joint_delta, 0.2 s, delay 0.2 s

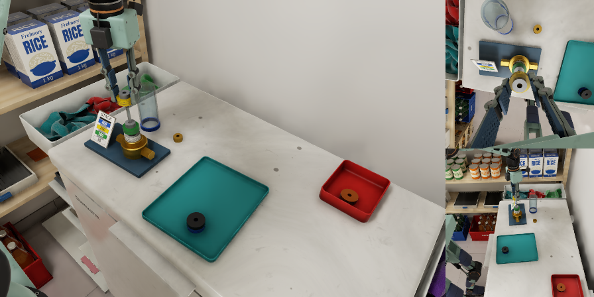R joints -21 33 22 90 -15 60 20, 453 321 196, 0 -1 -100, 47 -88 1, 36. Torso joints 412. Base. Camera 97 -269 605, 58 48 -66, 65 -76 3

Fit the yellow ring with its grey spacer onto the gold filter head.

R498508497506497487502490 B500500500
